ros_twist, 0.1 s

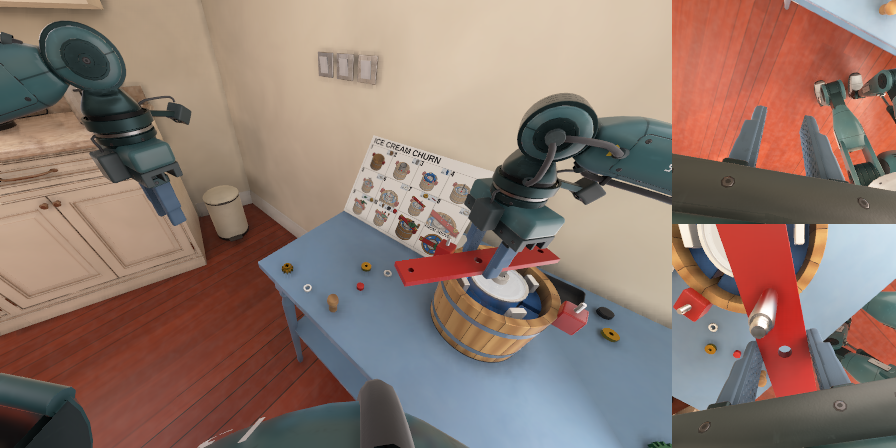R 417 -182 271, -1 1 -100, -95 -32 0, 44. L 387 331 331, 0 0 -100, -44 -90 0, 34. Base. Head 9 39. Camera 114 13 562, 77 12 -63, 15 -99 0

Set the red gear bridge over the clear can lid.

right_twist: {linear: {x: 0.099, y: -0.172, z: -0.008}, angular: {x: 0.01, y: 0.01, z: -1.72}}
right_gripper: {position: 0.033}
left_twist: {linear: {x: 0.000, y: 0.000, z: 0.000}, angular: {x: 0.00, y: 0.00, z: 0.00}}
left_gripper: {position: 0.034}
cmd_vel: {linear: {x: 0.000, y: 0.000}, angular: {z: 0.00}}
head: {pan: 0.00, tilt: 0.00}
